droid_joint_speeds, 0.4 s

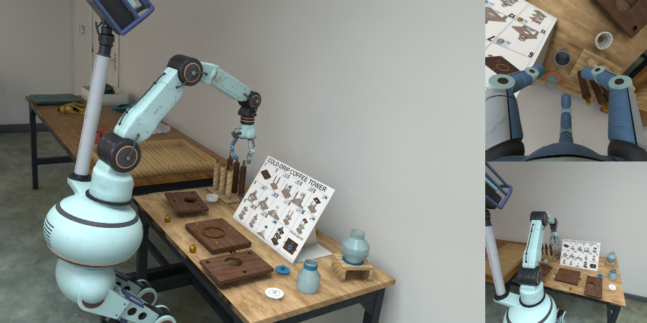R joints -9 25 81 -2 63 -75, 531 80 242, 0 0 -100, 9 100 0, 60, tips 0 -44 146, 30 17 147, -30 17 147. Torso joints 188. Base. Camera -547 -1575 839, 52 80 -30, 85 -52 9

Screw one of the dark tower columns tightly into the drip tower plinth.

[-0.29, 0.57, -0.90, -0.06, 0.36, 0.33, 0.76, 0.000, 0.019, -0.002, -0.017, -0.008, -0.005, 0.017, -0.008, -0.005, 0.000, 0.000, 0.000, 0.000]
